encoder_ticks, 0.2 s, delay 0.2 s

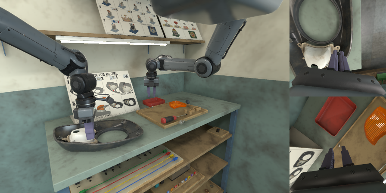R joints 22 9 -7 76 -55 -87 -79, 557 -239 959, 17 -13 -98, -66 -75 -1, 26. L joints 62 49 -105 108 -59 -28 -148, 332 239 920, -1 0 -100, -93 38 0, 8. Torso joints 620. Base. Camera -224 364 1217, 79 -55 -26, -58 -82 -2
2303,2151,1964,2910,1424,1064,1147,26,2754,2605,848,3278,1375,1732,360,8,620,0,0,2048

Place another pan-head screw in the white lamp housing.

2340,2193,1875,2795,1516,1161,1161,26,2735,2594,842,3249,1404,1727,337,7,621,0,0,2048
